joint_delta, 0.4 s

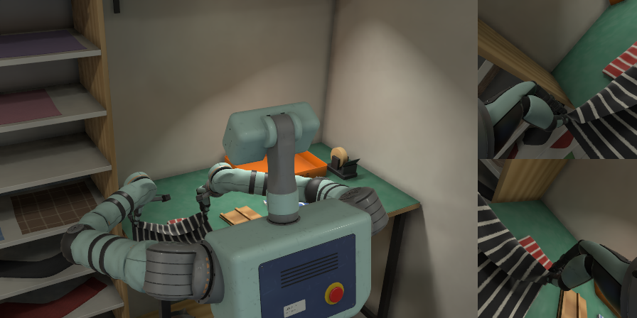R joints 71 36 -55 82 57 -84 84, 655 -101 89, 8 0 -100, 100 -1 8, 0, tips 11 27 104, 17 37 104, 4 39 104. L joints 76 41 -60 81 62 -79 82, 668 124 110, 8 0 -100, -100 1 -8, 0, tips 12 -28 104, 17 -39 104, 3 -43 103. Torso joints 196. Base. Camera -703 543 1013, 78 -44 -44, -48 -88 2

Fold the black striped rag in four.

R487504499512506496505500t503516494i500491496m500497498 L476512496541503483527499t502486495i499510495m500500500 B500500500
